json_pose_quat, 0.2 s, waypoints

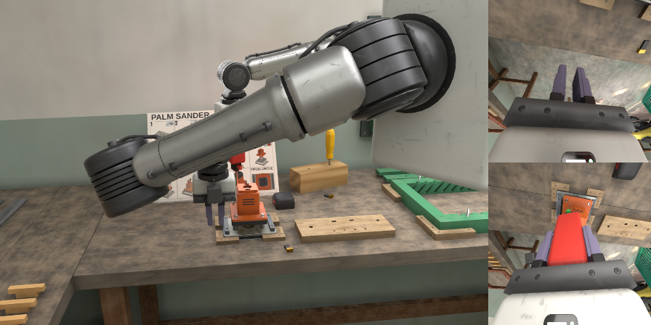R 587 -8 249, 2 -1 -100, -30 -95 0, 42. L 468 163 120, 0 0 -100, -60 -80 0, 15. Base. Camera -254 717 564, 70 -63 -32, -67 -74 -2
{"right": {"position": [0.587, -0.008, 0.249], "rotation": [0.003, 0.988, -0.153, 0.010], "gripper": 0.042}, "left": {"position": [0.468, 0.163, 0.120], "rotation": [0.000, -0.949, 0.316, 0.001], "gripper": 0.015}, "base": [0.000, 0.000, 0.000]}

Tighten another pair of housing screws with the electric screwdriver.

{"right": {"position": [0.593, -0.001, 0.244], "rotation": [0.003, 0.988, -0.157, 0.009], "gripper": 0.032}, "left": {"position": [0.468, 0.162, 0.119]}, "base": [0.000, 0.000, -0.001]}
